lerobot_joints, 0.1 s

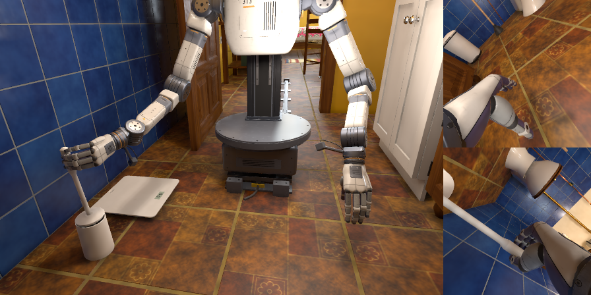R joints 14 21 -1 62 -100 -17 35, 653 -520 347, 49 -87 -6, 87 49 -2, 17, tips 15 31 124, 21 62 125, 4 63 125, -13 63 122, -28 60 109. L joints 1 29 -21 80 16 -37 22, 492 311 162, 0 0 -100, -100 0 0, 96, tips 15 12 123, 21 -106 124, 4 -106 125, -13 -107 122, -28 -104 102. Torso joints 270. Base. Camera 1279 113 702, -89 -22 -40, -22 97 -5
{"right_j1.pos": 13.7, "right_j2.pos": 21.2, "right_j3.pos": -1.4, "right_j4.pos": 61.8, "right_j5.pos": -100.3, "right_j6.pos": -17.2, "right_j7.pos": 35.1, "right_grip.pos": 18, "right_thumb_x.pos": 14.6, "right_thumb_y.pos": 30.9, "right_thumb_z.pos": 124.3, "right_index_x.pos": 20.6, "right_index_y.pos": 62.4, "right_index_z.pos": 124.9, "right_middle_x.pos": 3.7, "right_middle_y.pos": 63.1, "right_middle_z.pos": 124.6, "right_ring_x.pos": -12.6, "right_ring_y.pos": 63.1, "right_ring_z.pos": 121.7, "right_little_x.pos": -27.9, "right_little_y.pos": 60.4, "right_little_z.pos": 109.4, "left_j1.pos": 1.1, "left_j2.pos": 29.4, "left_j3.pos": -20.9, "left_j4.pos": 80.0, "left_j5.pos": 15.7, "left_j6.pos": -36.7, "left_j7.pos": 21.7, "left_grip.pos": 100, "left_thumb_x.pos": 15.0, "left_thumb_y.pos": 12.0, "left_thumb_z.pos": 123.1, "left_index_x.pos": 21.1, "left_index_y.pos": -105.6, "left_index_z.pos": 124.2, "left_middle_x.pos": 4.0, "left_middle_y.pos": -106.2, "left_middle_z.pos": 125.3, "left_ring_x.pos": -12.6, "left_ring_y.pos": -106.9, "left_ring_z.pos": 121.5, "left_little_x.pos": -28.2, "left_little_y.pos": -104.4, "left_little_z.pos": 102.2, "t1.pos": 270.2, "forward.pos": 0.0, "left.pos": 0.0, "turn_left.pos": 0.0}

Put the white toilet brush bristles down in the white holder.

{"right_j1.pos": 15.0, "right_j2.pos": 19.1, "right_j3.pos": -0.5, "right_j4.pos": 60.7, "right_j5.pos": -100.0, "right_j6.pos": -16.9, "right_j7.pos": 28.9, "right_grip.pos": 2, "right_thumb_x.pos": 16.6, "right_thumb_y.pos": 51.9, "right_thumb_z.pos": 117.3, "right_index_x.pos": 20.4, "right_index_y.pos": 47.6, "right_index_z.pos": 120.0, "right_middle_x.pos": 3.9, "right_middle_y.pos": 59.0, "right_middle_z.pos": 123.2, "right_ring_x.pos": -11.9, "right_ring_y.pos": 60.2, "right_ring_z.pos": 120.8, "right_little_x.pos": -27.9, "right_little_y.pos": 60.3, "right_little_z.pos": 109.4, "left_j1.pos": 1.1, "left_j2.pos": 29.4, "left_j3.pos": -20.9, "left_j4.pos": 80.1, "left_j5.pos": 15.7, "left_j6.pos": -36.8, "left_j7.pos": 21.7, "left_grip.pos": 100, "left_thumb_x.pos": 15.0, "left_thumb_y.pos": 12.0, "left_thumb_z.pos": 123.1, "left_index_x.pos": 21.1, "left_index_y.pos": -105.6, "left_index_z.pos": 124.2, "left_middle_x.pos": 4.0, "left_middle_y.pos": -106.2, "left_middle_z.pos": 125.3, "left_ring_x.pos": -12.6, "left_ring_y.pos": -106.9, "left_ring_z.pos": 121.5, "left_little_x.pos": -28.2, "left_little_y.pos": -104.3, "left_little_z.pos": 102.2, "t1.pos": 270.0, "forward.pos": -0.1, "left.pos": 0.0, "turn_left.pos": 0.0}
